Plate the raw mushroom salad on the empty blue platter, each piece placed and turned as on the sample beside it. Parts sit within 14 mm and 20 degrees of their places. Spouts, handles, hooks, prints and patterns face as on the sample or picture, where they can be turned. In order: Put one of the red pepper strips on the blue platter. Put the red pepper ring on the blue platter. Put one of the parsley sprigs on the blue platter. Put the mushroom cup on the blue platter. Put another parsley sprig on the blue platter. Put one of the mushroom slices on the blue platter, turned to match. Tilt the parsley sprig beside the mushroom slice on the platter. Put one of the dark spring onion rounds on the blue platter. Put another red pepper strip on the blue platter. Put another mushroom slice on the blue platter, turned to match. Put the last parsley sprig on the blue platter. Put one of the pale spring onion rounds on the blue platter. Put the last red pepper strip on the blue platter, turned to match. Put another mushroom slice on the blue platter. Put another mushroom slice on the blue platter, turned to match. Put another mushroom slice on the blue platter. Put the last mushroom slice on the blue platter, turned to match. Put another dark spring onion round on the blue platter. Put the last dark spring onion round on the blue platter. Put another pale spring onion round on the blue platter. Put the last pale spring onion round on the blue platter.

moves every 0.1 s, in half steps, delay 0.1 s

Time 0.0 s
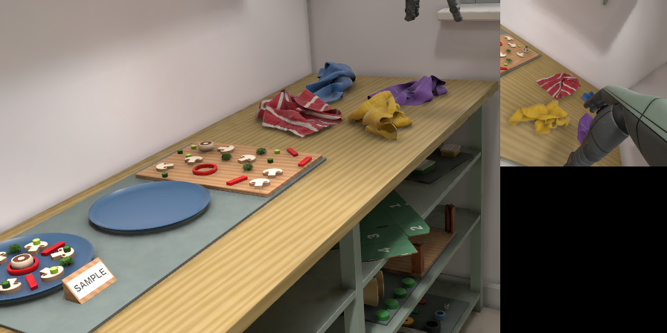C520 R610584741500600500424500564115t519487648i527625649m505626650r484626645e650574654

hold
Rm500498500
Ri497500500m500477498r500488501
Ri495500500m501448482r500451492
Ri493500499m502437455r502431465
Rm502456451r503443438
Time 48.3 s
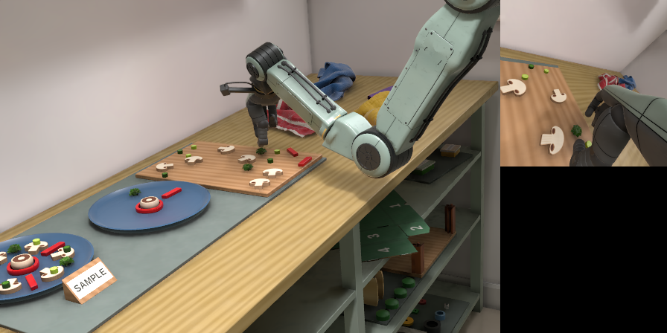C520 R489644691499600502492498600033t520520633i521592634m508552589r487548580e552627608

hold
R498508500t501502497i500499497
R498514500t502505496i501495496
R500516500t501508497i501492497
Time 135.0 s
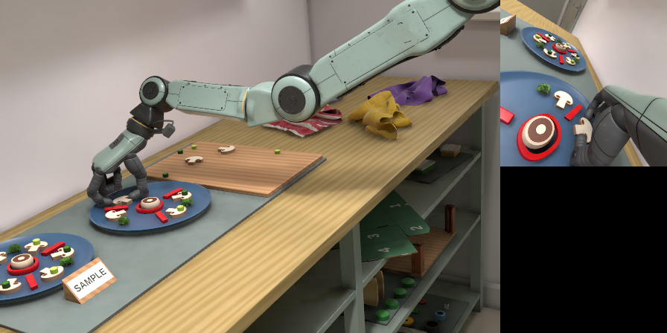C520 R409653632498600500407498464021t522527629i523583631m508553581r486550572e513594610

R504478502t500495501i499507500m500500504r500499504
R511466515t500497500m500499506r500499505
R521462532m500500506r500499505
R537470556r500500503
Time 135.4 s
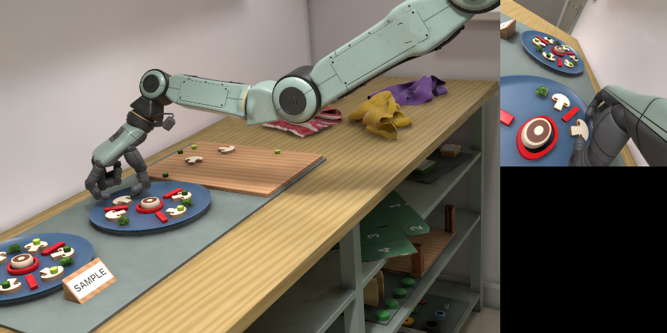C520 R410648633498600500407498464030t522522629i522590631m508553585r486549576e514595610

R549484573m500500502r500500502
R554492582
R556498584r500500501
R556500584
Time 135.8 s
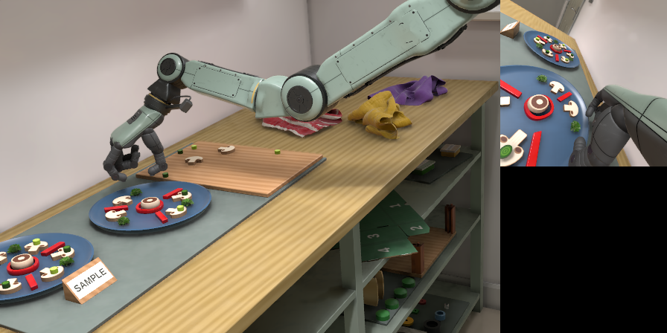C520 R419644648497600500407497464030t522522629i522590631m508552589r486548579e519596617

R558500584
R558498584
R556500584500498500500
R556502584
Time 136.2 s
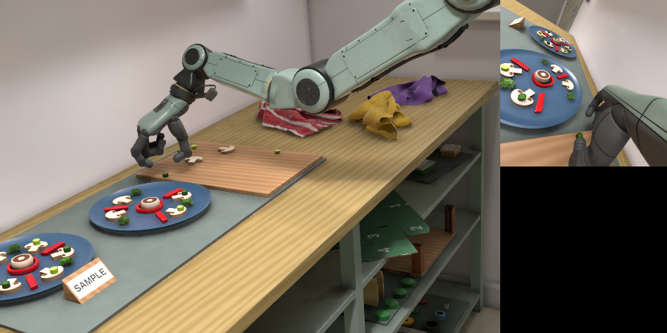C520 R432644666497600500407497464030t522522629i522590631m508552589r486548579e526595627

R552504580
R546512569500500498500
R535522552
R521524530
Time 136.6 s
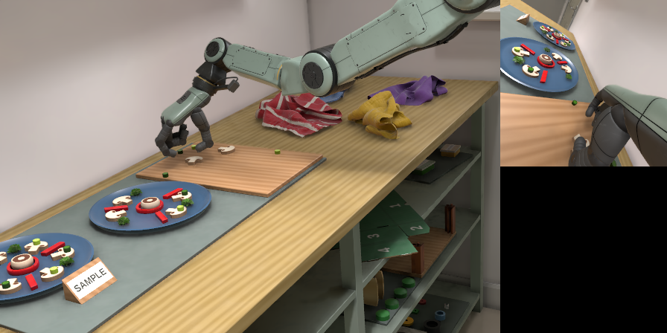C520 R444645684498600499407497463030t522522629i522590631m508552589r486548579e530589637

R509520515
R504512502
hold
R500500500
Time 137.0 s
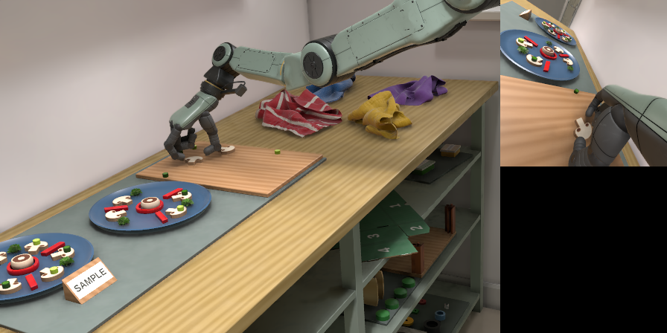C520 R447650688498600499407498463030t522522629i522590631m508552589r486548579e531586640

hold
hold
R500510500t500502500i500498500
R500520500t500505500i501495500
